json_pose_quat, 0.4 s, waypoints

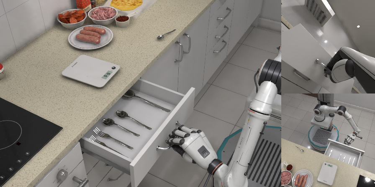R 353 557 789, 85 -27 -46, 46 -5 89, 0, tips 20 61 175, 26 74 179, 6 73 177, -18 83 173, -39 73 155. Camera -112 1458 1941, 42 -63 -66, -85 -53 -3
{"arm": {"position": [0.353, 0.557, 0.789], "rotation": [0.435, 0.665, 0.535, 0.287], "gripper": 0.000, "thumb": [0.020, 0.061, 0.175], "index": [0.026, 0.074, 0.179], "middle": [0.006, 0.073, 0.177], "ring": [-0.018, 0.083, 0.173], "little": [-0.039, 0.073, 0.155]}}

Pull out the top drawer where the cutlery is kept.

{"arm": {"position": [0.326, 0.559, 0.790], "rotation": [0.426, 0.672, 0.540, 0.276], "thumb": [0.025, 0.090, 0.163], "index": [0.028, 0.053, 0.170], "middle": [0.007, 0.068, 0.174], "ring": [-0.018, 0.081, 0.172]}}
